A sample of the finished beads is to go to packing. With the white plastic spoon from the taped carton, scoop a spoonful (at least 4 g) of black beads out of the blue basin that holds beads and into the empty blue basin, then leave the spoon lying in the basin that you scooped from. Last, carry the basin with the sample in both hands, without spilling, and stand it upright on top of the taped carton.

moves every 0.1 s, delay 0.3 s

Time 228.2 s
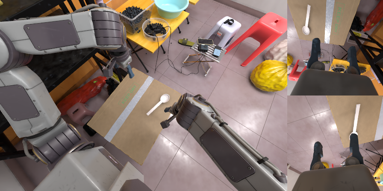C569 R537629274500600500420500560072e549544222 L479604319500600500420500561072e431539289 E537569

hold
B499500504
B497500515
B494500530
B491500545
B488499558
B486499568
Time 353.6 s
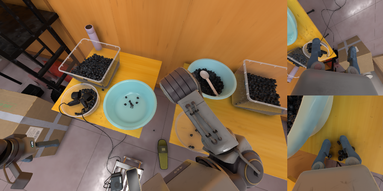C566 R573662324558579519506520402024e524566287 L414602244500600500415500448072e425537189 E468566

R499499504
R498499504
R498498504
hold
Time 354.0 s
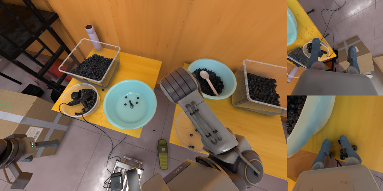C566 R573662325558579519506520402024e524566288 L414602244500600500415500448072e425537189 E468566

R499497503
R499497502
R500495501
R500494499
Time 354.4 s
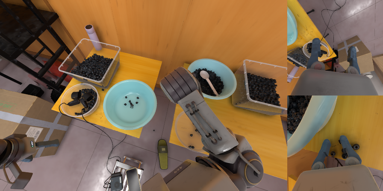C566 R572662326558579519506520402024e524566287 L414602244500600500415500448072e425537189 E468566

R501492495
R501491491
R502491487
R502492485
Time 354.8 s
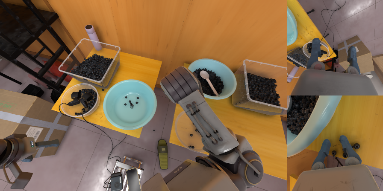C566 R572660326558579519506520402024e524564287 L414602244500600500415500448072e425537189 E468566

R502494487
R501496490
hold
hold
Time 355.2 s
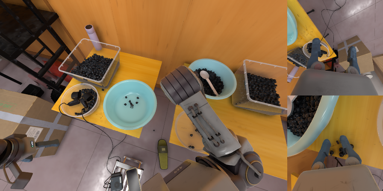C566 R573657322558579519506520402024e523561285 L414602244500600500415500448072e425537189 E468566

hold
hold
hold
hold
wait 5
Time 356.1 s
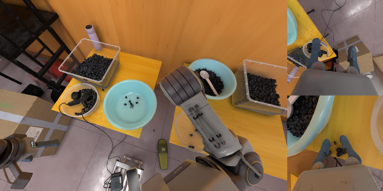C566 R573657321558579519506520402024e523560284 L414602244500600500415500448072e425537189 E468566

hold
R500500502
R500500504
R500501509
R500501512
